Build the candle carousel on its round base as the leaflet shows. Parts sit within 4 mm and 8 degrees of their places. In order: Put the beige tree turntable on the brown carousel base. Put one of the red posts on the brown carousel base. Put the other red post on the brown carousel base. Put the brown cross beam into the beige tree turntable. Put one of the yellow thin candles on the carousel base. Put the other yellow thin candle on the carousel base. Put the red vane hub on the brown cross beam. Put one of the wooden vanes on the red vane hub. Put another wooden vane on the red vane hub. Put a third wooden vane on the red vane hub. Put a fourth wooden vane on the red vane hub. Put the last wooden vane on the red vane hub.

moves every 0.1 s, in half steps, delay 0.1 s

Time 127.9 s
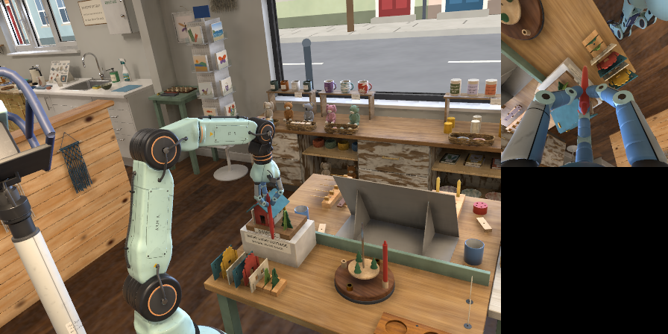C525 R491668546500600501403500526008t500489646i510505645m489506645e426589491

R605514484499522498500
R606518483499522498500
R605522484501520497500
R605526484501518497500
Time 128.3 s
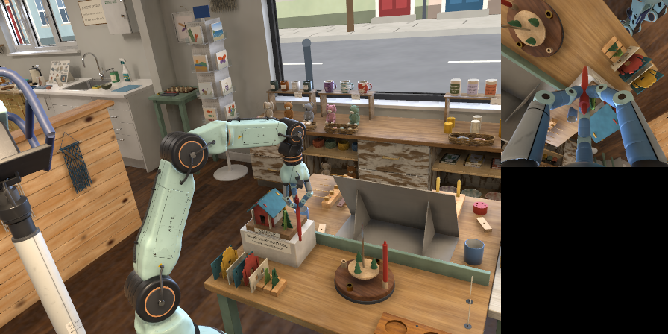C525 R515671542500600500409500541008t500489645i510505645m489506645e442596496

R602530483500518500500
R595540486500516500500
R583550489501514497500
R558556492501512497500
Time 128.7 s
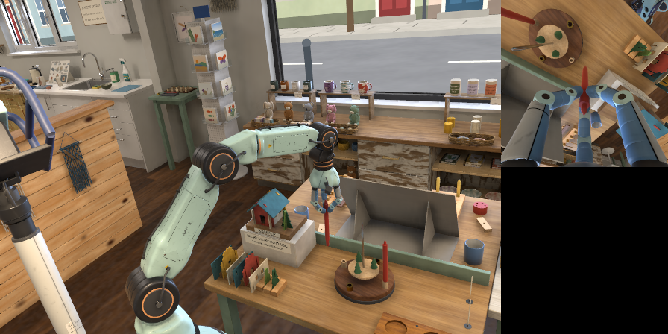C525 R534677539500600500414500551008t500488645i510505645m489506645e461609498

R535556495501508497500
R514544498
R504530498
R500514500
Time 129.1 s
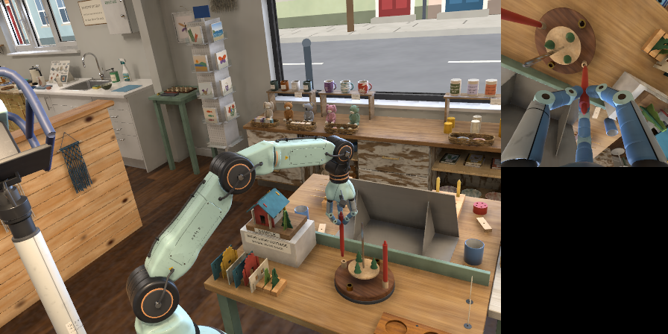C525 R546688538501600500418500558008t500488645i510505645m489506645e468616499

hold
hold
hold
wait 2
R498504501
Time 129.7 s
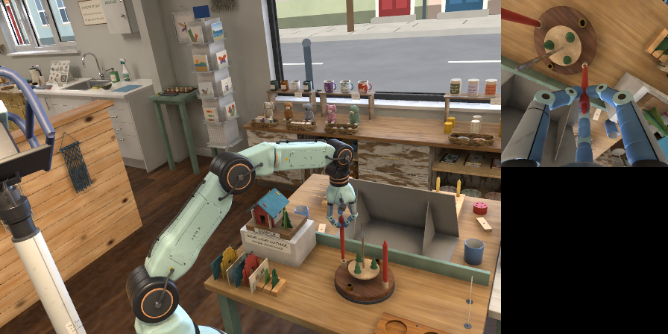C525 R546691537501600501418501558008t500488645i510505645m489506645e468616499

R498508501499500498500
R500510500
R500510500501500497500
R500512500
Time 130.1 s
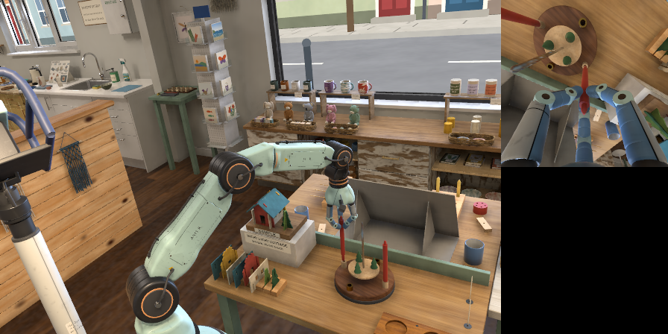C525 R546693538502600500418502558008t500488645i510505645m489506645e468616500

R500510500
R500510500
R498510501
R498512501
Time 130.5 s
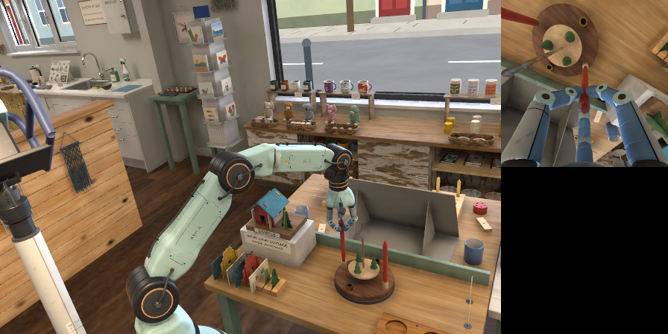C525 R546695538503600501418502558008t500488645i510505645m489506645e468616500

R500512500
R500510500
R500510500
R500510500
